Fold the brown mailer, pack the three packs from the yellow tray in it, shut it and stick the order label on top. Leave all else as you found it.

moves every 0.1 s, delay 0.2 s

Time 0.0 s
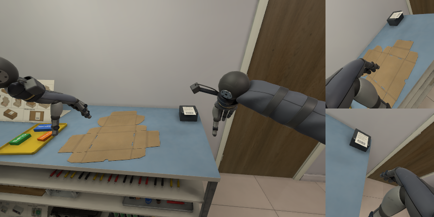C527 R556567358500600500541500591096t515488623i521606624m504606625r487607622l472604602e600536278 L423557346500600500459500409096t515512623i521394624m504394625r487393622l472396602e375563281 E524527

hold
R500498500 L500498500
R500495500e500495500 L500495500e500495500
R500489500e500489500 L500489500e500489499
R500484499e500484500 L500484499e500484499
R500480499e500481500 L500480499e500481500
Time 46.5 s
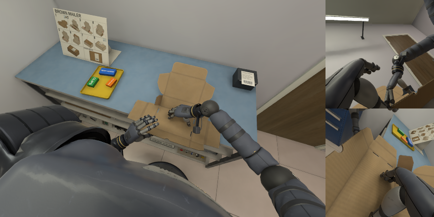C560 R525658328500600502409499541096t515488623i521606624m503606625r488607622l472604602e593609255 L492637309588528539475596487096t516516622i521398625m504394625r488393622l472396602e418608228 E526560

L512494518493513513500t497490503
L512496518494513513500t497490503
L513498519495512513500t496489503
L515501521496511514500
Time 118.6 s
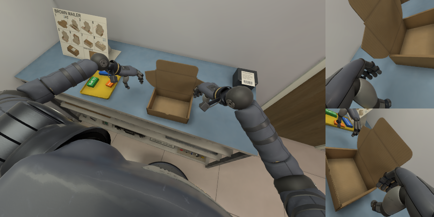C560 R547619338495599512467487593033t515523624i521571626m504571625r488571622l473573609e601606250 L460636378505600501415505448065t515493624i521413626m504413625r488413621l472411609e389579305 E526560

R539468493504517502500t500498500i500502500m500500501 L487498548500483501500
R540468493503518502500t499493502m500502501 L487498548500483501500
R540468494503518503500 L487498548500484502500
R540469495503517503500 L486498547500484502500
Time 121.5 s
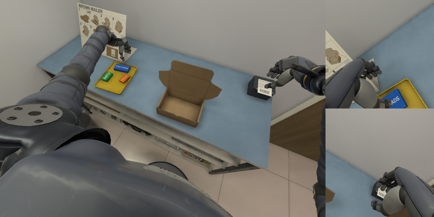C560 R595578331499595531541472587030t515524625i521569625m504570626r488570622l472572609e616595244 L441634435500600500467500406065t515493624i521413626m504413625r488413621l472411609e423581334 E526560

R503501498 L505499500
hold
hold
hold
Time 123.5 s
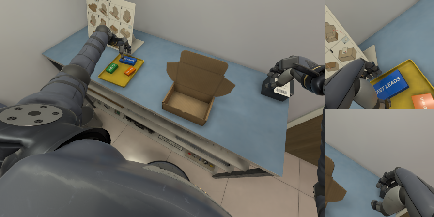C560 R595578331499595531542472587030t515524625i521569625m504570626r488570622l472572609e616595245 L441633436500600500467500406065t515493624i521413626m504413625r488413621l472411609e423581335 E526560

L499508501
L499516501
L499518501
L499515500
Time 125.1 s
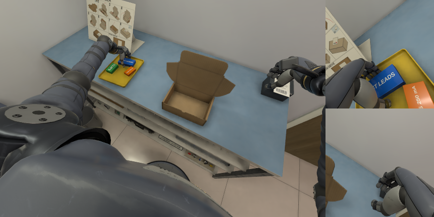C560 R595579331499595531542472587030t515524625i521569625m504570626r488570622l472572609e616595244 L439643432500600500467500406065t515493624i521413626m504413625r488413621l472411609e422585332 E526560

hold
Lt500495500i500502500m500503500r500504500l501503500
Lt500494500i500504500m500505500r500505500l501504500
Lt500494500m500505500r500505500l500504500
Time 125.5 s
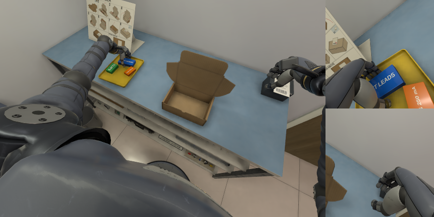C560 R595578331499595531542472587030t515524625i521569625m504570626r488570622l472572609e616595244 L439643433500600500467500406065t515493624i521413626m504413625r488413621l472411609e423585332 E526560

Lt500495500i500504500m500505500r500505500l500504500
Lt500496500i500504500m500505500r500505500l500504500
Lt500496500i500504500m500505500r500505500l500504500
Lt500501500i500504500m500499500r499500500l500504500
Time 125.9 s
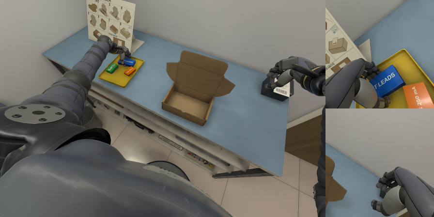C560 R595579331499595531542472587030t515524625i521569625m504570626r488570622l472572609e616595244 L439643432500600500467500406055t515487624i521417626m504418625r488418621l473416609e422585332 E526560

Lt500499500i500501500m500501500r499500500l500504500
Lt500493500i500502500r500501500
Lt501487499i500504499m500504499
Lt501485498i500506499m500504499
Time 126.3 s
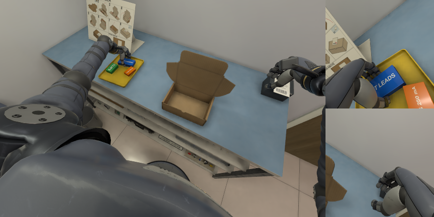C560 R595579331499595531542472587030t515524625i521569625m504570626r488570622l472572609e615595244 L439643432500600500467500406053t515488624i521420626m504419626r487420622l473421609e422585332 E526560

Lt500487498r500502500
Lt500487498i500508499m500505499l500501500
Lm500506499
hold
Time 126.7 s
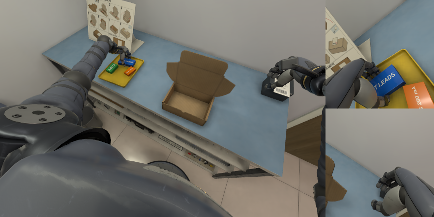C560 R595579331499595531542472587030t515524625i521569625m504570626r488570622l472572609e616595244 L439644432500600500467500406050t516485624i521420625m504421625r487421622l473423609e422585332 E526560

hold
L500498500
L500489499
L501479497500501500500
L507477483500506500500
L515482467500512500500
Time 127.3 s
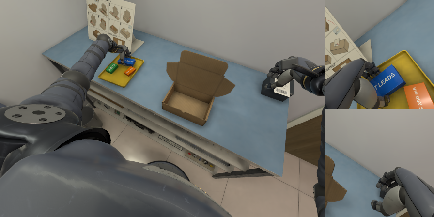C560 R595579331499595531542472587030t515524625i521569625m504570626r488570622l472572609e615595244 L439641432500600500467500406050t516485624i521420625m504421625r487421622l473424609e422585332 E526560

L520488456500516500500
L523491453500518500500
L526492454499518500500
L529492455499518499500e478494484
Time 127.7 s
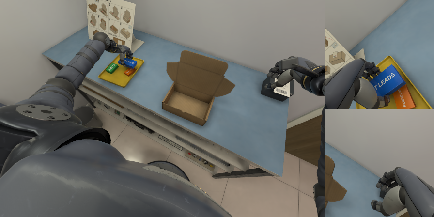C560 R595579331499595531542472587030t515524625i521569625m504570626r488570622l472572609e616595244 L446634418499600501450500413050t516485624i521420625m504421625r487421622l473424609e410586324 E526560

L531492456499519499500
L532493457499519500500
L533493459499519500500
L535493460500519499500
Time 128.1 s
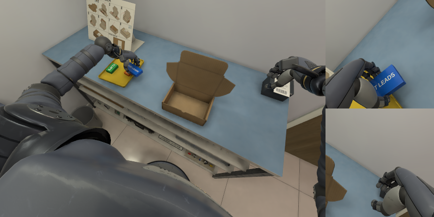C560 R595579331499595531542472587030t515524625i521569625m504570626r488570622l472572609e616595244 L458630399500600501429500430050t516485624i521420625m504421625r487421622l473424609e400584316 E526560

L537492462500518499500
L538493464499518500500
L540493466499519500500t499487498m500504499r500502500
L541493467499519500500
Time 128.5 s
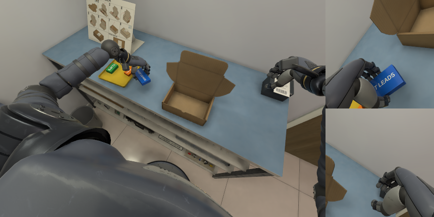C560 R595579331499595531542472587030t515524625i521569625m504570626r488570622l472572609e616595244 L474627382500600501413500451050t516485624i521420625m504421625r487421622l473424609e398584314 E526560

L542493468500518499500
L543494470500518499500
L544494471500518500500
L545494473500518500500
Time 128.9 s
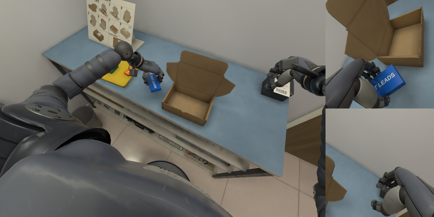C560 R595579331499595531542472587030t515524625i521569625m504570626r488570622l472572609e615595244 L491625368500600501403500477050t515485624i521420625m504421625r487421622l473424609e404588317 E526560

L545495474499518500500
L546497475499518500500
L547497476500518500500
L547497477500517499500
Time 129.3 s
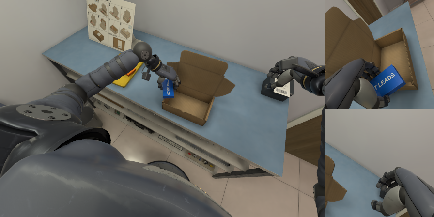C560 R595579331500595531542472587030t515524625i521569625m504570626r488570622l472572609e615595244 L511623357500600500400500505050t515485624i521420625m504421625r487421622l473424609e418593324 E526560

L547498479500517499500
L547500480500517500500
L541500483500515500500
L531501487500511500500
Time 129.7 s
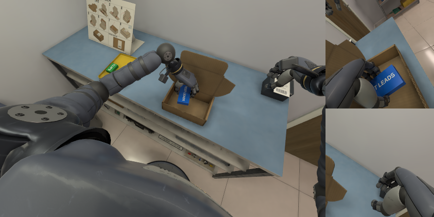C560 R595578331500595531542472587030t515524625i521569625m504570626r488570622l472572609e616595244 L531622347500600500405500530050t515485624i521420625m504421625r487421622l473424609e437596330 E526560

L517500492500506499500
L505499497500502499500
hold
L499500500
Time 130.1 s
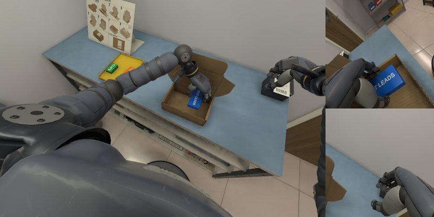C560 R595579331499595531542472587030t515524625i521569625m504570626r488570622l472572609e615595244 L543622343500600500410500544050t515485624i521420625m504421625r487421622l473424609e450596332 E526560

L500501500
L500508500
L500517500
L499528500
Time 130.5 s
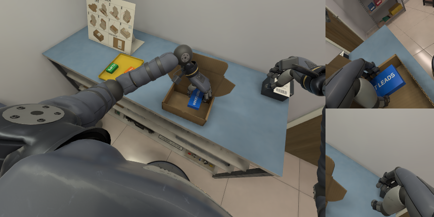C560 R595579331499595531542472587030t515524625i521569625m504570626r488570622l472572609e615595244 L543623343500600500410500544050t515485624i521420625m504421625r487421622l473424609e451596332 E526560

L499535501
L500535500
L501528500
L500520500
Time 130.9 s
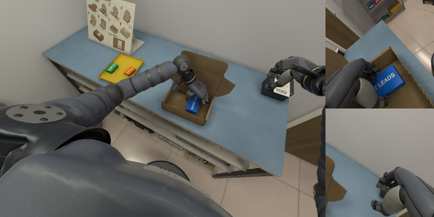C560 R595579331499595531542472587030t515524625i521569625m504570626r488570622l472572609e616595244 L542635343500600500410500543050t515485624i521420625m504421625r487421622l473424609e450600329 E526560

L499514500
L500507500
L500502499
hold
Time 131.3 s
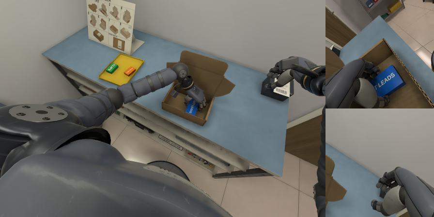C560 R595579331499595531542472587030t515524625i521569625m504570626r488570622l472572609e615595244 L542644343500600500410500543050t515485624i521420625m504421625r487421622l473424609e450603326 E526560

hold
L500498500t500489499i500505500
L500496500t500496500i500502500m500501500r500501500
L500485500t500501500i500499500m500499500r500499500l500499500
L499472501t500502500i500498500m500498500r500498500l500498500
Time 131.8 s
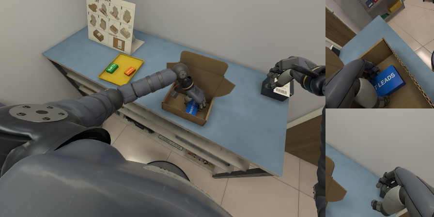C560 R595579331499595531542472587030t515524625i521569625m504570626r488570622l472572609e615595244 L542644343500600500410500543050t515485624i521420625m504421625r487421622l473424609e450603326 E526560

L496460502500499500500t500503500i500497500m500497500r500496500l500496500
L489457503500497500500t500504500i500496500m500496500r500495500l500495500
L473470510500492500500t500504500m500496500r500495500l500491500
L458488516499487500500
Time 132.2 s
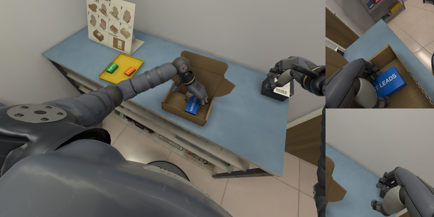C560 R595579331499595531542472587030t515524625i521569625m504570626r488570622l472572609e615595244 L542633343500600500410500543055t515488624i521418625m504419625r487419622l473422609e449600329 E526560

L451497520499484500500
L450499522500483500500
L452500523500483501500
L453500524500483501500r501500500
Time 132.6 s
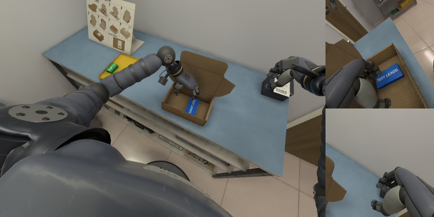C560 R595579331499595531542472587030t515524625i521569625m504570626r488570622l472572609e615595244 L526625349501600500404501527062t515491624i521415625m504415625r487415622l472413609e434597328 E526560

L454501526500483500500
L454502527500483500500
L454503528500483500500
L455503529500483500500
